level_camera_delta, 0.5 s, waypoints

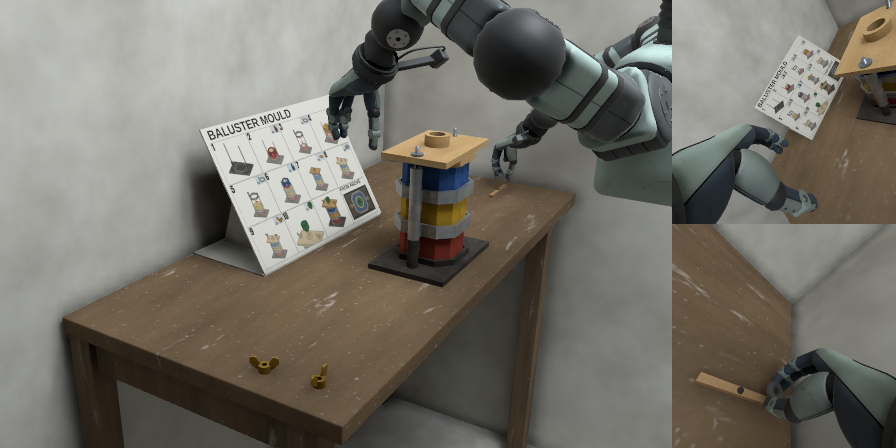R 433 553 1797, -3 100 3, -55 -4 83, 17, tips 12 24 105, 20 54 106, 6 53 106, -8 35 51. L 32 276 1078, 0 100 1, 61 1 -79, 66, tips 13 0 105, 20 -78 106, 5 -78 106, -9 -34 55. Base. Camera 598, 0 36 93, 100 0 0

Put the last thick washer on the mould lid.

R464414432500478499485t502508498i499496499m500496499r500500500 L500500500500500500501t500500500i500500500m500500500r500500500 B500500500
